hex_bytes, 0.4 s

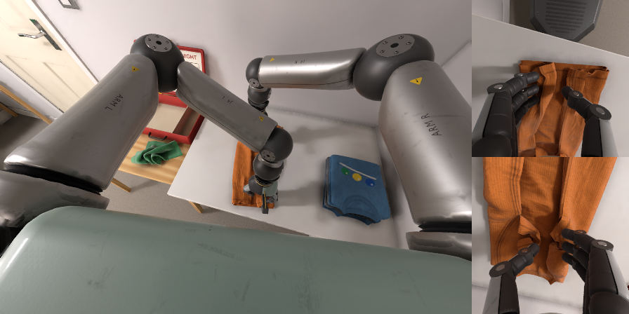R 83 588 457, 3 100 0, -99 3 -12, 36, tips 0 -28 145, 23 26 147, 0 26 146, -23 26 146. L 89 604 192, 3 100 -1, -99 3 10, 37, tips 0 28 145, 23 -27 147, 0 -27 147, -23 -27 147. Base. Camera 650, 0 86 51, 100 0 0

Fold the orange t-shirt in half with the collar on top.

81A80864F7A87F991CB068008008008008008008008008008008008008038556547D680381CAFB800800800800800800800800800800800800800800800
